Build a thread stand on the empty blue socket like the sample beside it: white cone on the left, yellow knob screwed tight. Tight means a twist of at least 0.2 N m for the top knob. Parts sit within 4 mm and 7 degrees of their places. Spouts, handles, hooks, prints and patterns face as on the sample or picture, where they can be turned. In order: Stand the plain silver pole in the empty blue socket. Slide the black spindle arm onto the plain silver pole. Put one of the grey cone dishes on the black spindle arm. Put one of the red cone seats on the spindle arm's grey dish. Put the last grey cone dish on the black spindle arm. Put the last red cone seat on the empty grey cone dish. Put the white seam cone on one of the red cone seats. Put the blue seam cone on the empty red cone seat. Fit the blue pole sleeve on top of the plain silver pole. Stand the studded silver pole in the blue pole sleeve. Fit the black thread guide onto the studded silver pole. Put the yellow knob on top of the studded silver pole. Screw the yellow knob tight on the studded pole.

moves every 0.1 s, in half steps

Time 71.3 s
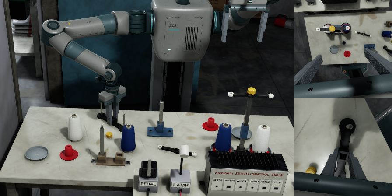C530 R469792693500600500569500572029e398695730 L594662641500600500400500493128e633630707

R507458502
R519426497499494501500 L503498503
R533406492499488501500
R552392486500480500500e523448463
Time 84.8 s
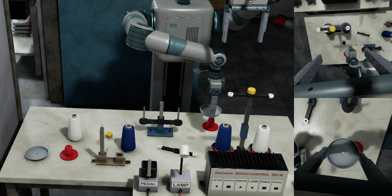C530 R580762675501600499503501600096e495672676 L594662640500600500400500493128e633630707

R371436503e372458519
R370442502e374464525
R372452502e375474529
R388476501e394492526
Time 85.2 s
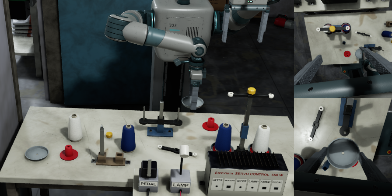C530 R556751675501600499503501600096e473665680 L594662641500600500400500493128e633630707

R409502501e415508520
R445526501
R472538501
R491532502
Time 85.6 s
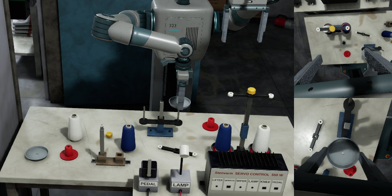C530 R544753675500600500503500600096e462667682 L594662640500600500400500493128e632630707

hold
hold
hold
hold
hold
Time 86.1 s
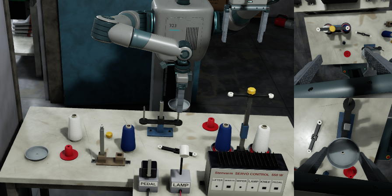C530 R544756675500600500503500600096e462669682 L594662640500600500400500493128e632630707

hold
R501498501
R503500503
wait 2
R501498501
hold
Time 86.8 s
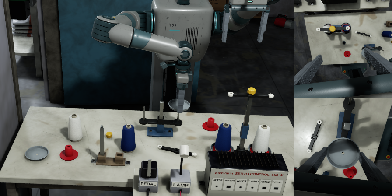C530 R544756675500600500503500600096e462669682 L594662640500600500400500493128e632630707

hold
R501500501
R500504500
R500508500
R500510500
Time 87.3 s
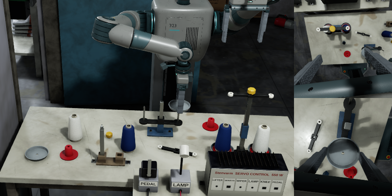C530 R545757675500600500503500600096e462669681 L594662640500600500400500493128e632630707

R500510500
R500510503
R500510503
R500510503
